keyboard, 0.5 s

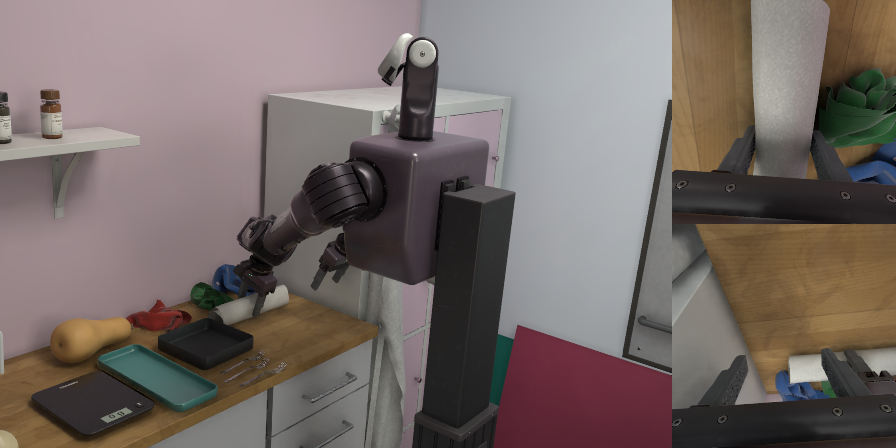R 15 712 1910, -36 88 30, -64 -1 -76, 80. L -197 797 1914, -23 95 20, -71 -31 63, 56. Base. Camera 1708, 2 27 96, 100 -6 0

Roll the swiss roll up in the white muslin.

L> d2 r9 s2 x1
